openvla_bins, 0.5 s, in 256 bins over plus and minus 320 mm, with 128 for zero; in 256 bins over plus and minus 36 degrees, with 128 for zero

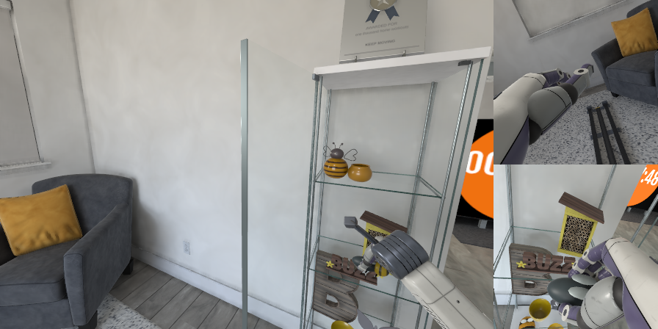R 349 285 595, -12 77 63, 75 -34 57, 33, tips 15 22 124, 21 69 125, 4 70 125, -12 66 122, -27 75 109. L -573 423 293, -28 72 63, 85 50 -19, 17, tips 69 -88 86, 30 -116 117, 6 -124 124, -19 -116 119, -43 -99 102. Base. Head -20 12. Camera 1444, 0 -98 -20

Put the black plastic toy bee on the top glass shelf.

151 85 126 129 147 132 48 128 128 128 128 128 128 128 128 128 128 128 128 128 128 128 128 128 128 128 128 128 44 128 128 128 128 128 128 128 128 128 128 128 128 128 128 128 128 128 128 128 128
